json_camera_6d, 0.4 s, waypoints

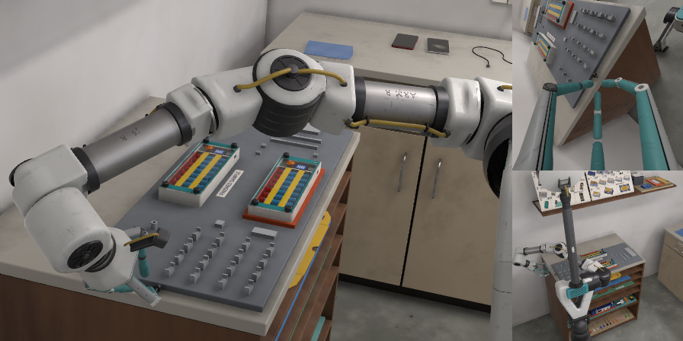R -174 170 1239, 16 33 93, -24 93 -29, 19, tips 0 -16 199, 14 8 199, -14 8 200. Base. Camera 757, 7 -90 -43
{"arm": {"position": [-0.174, 0.170, 1.239], "rotation": [0.956, 0.181, -0.230, -0.245, 0.925, -0.290], "gripper": 0.019, "thumb": [0.000, -0.016, 0.199], "index": [0.014, 0.008, 0.199], "middle": [-0.014, 0.008, 0.200]}, "base": [0.000, 0.000, 0.000]}

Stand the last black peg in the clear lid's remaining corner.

{"arm": {"position": [-0.171, 0.165, 1.247], "rotation": [0.956, 0.181, -0.230, -0.247, 0.921, -0.300], "gripper": 0.019, "thumb": [0.000, -0.016, 0.199], "index": [0.014, 0.008, 0.199], "middle": [-0.014, 0.008, 0.200]}, "base": [0.000, -0.002, 0.000]}
